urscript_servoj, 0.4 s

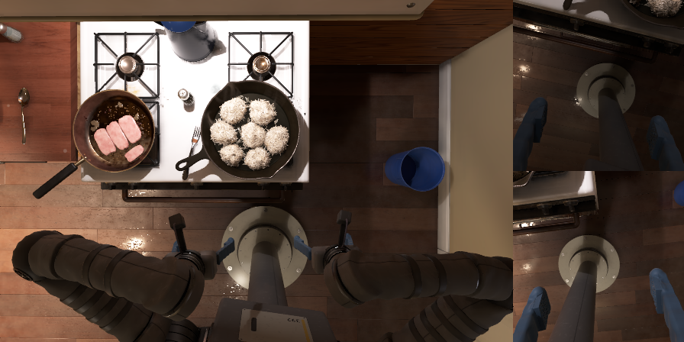R joints 110 33 -75 125 -106 125 -138, 334 -91 253, 2 1 -100, 18 -98 -1, 114. L joints 115 51 -67 129 -104 141 -134, 293 201 306, 1 -1 -100, 19 -98 1, 114. Camera 501 92 1047, -1 1 -100, 14 -99 -1
servoj([1.9188, 0.5843, -1.3003, 2.1804, -1.8451, 2.1856, -2.4075]) # right
rq_move(21) # right
servoj([2.0012, 0.8952, -1.1628, 2.2595, -1.8121, 2.4615, -2.3468]) # left
rq_move(21) # left

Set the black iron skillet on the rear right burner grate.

servoj([1.8611, 0.5662, -1.3421, 2.1819, -1.9838, 2.0832, -2.2785]) # right
rq_move(58) # right
servoj([1.9249, 1.0387, -1.2798, 2.1927, -1.9639, 2.3279, -2.5603]) # left
rq_move(58) # left
